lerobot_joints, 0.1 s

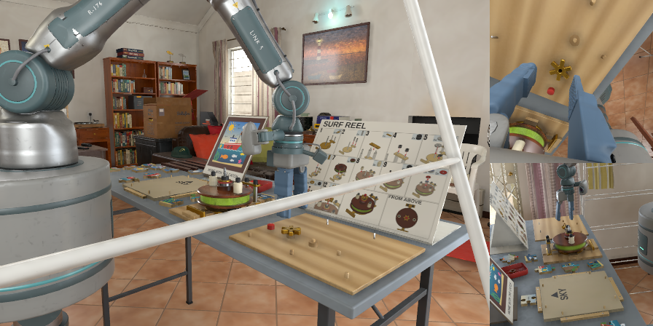R joints 36 43 104 1 33 -142, 468 -317 876, -1 2 -100, -97 -26 0, 57. Torso joints 226. Base. Camera -56 -884 1111, 58 80 -16, 81 -59 1
{"j1.pos": 36.1, "j2.pos": 43.2, "j3.pos": 104.3, "j4.pos": 0.8, "j5.pos": 33.2, "j6.pos": -141.9, "grip.pos": 64, "t1.pos": 225.8, "forward.pos": 0.0, "left.pos": 0.0, "turn_left.pos": 0.0}

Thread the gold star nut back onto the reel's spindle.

{"j1.pos": 36.2, "j2.pos": 44.0, "j3.pos": 104.3, "j4.pos": 0.3, "j5.pos": 32.1, "j6.pos": -141.5, "grip.pos": 64, "t1.pos": 225.9, "forward.pos": 0.1, "left.pos": 0.1, "turn_left.pos": 0.0}
